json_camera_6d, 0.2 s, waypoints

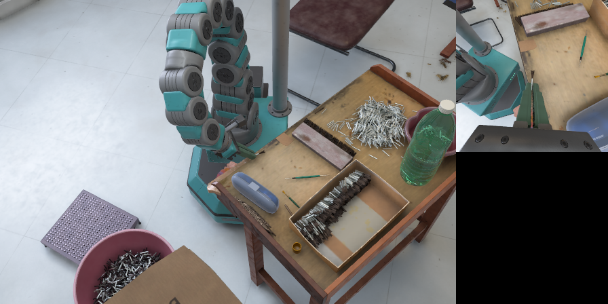R 68 7 1355, 60 25 76, 34 78 -53, 3. Camera 1134, -9 -57 -82
{"arm": {"position": [0.068, 0.007, 1.355], "rotation": [0.728, -0.570, -0.381, 0.336, 0.781, -0.526], "gripper": 0.003}}

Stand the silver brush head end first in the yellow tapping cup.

{"arm": {"position": [0.069, 0.009, 1.356], "rotation": [0.728, -0.570, -0.381, 0.337, 0.781, -0.526], "gripper": 0.000}}
